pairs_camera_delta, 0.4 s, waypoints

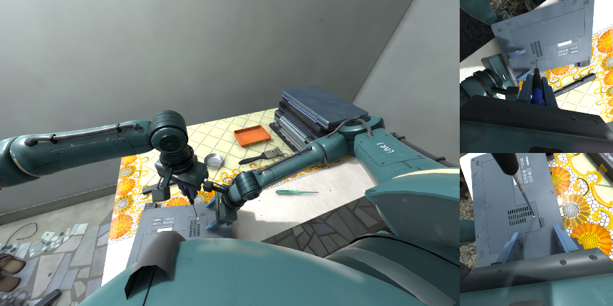R -69 217 537, -57 61 54, -10 -71 70, 66. L -111 109 430, 0 71 71, -93 -26 26, 17. Base. Head -20 45. Camera 572, 0 -71 -71

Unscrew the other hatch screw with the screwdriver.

R: position x=+0 y=+2 z=+2 rotation rx=+0.3 ry=+0.1 rz=-0.1 grip=+1 | L: position x=+1 y=+3 z=+2 rotation rx=+0.0 ry=+17.7 rz=+17.7 grip=-17 | base forward=+0 left=+0 turn_left=+0.0
